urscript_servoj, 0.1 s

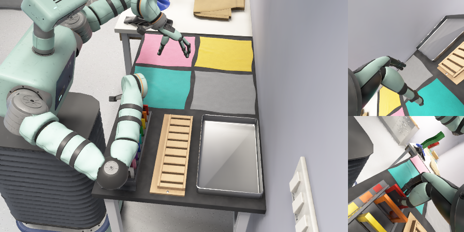R joints 78 42 -51 124 106 -81 19, 383 28 75, 2 4 -100, -11 99 4, 16, tips 13 25 105, 18 54 105, 3 54 106. L joints 109 69 -57 122 117 -116 116, 500 137 233, 0 0 -100, -100 0 0, 81, tips 13 10 103, 18 -89 104, 3 -90 105. Torso joints 137. Base. Camera 628 -935 973, -8 71 -70, 99 11 0
servoj([1.3685, 0.7356, -0.8968, 2.1640, 1.8489, -1.4188, 0.3266]) # right
rq_move(204) # right
set_thumb([0.013, 0.025, 0.105]) # right
set_index([0.018, 0.054, 0.105]) # right
set_middle([0.003, 0.054, 0.106]) # right
servoj([1.8941, 1.2065, -1.0014, 2.1375, 2.0455, -2.0275, 2.0213]) # left
rq_move(0) # left
set_thumb([0.013, 0.010, 0.103]) # left
set_index([0.018, -0.089, 0.104]) # left
set_middle([0.003, -0.090, 0.105]) # left
set_torso([0.137])
set_base([0.000, 0.000, 0.0000])

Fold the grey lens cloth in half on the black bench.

servoj([1.3899, 0.7437, -0.8891, 2.1656, 1.8737, -1.4232, 0.3358]) # right
rq_move(201) # right
set_thumb([0.013, 0.024, 0.105]) # right
set_index([0.017, 0.054, 0.105]) # right
set_middle([0.004, 0.054, 0.105]) # right
set_base([0.000, 0.000, 0.0002])
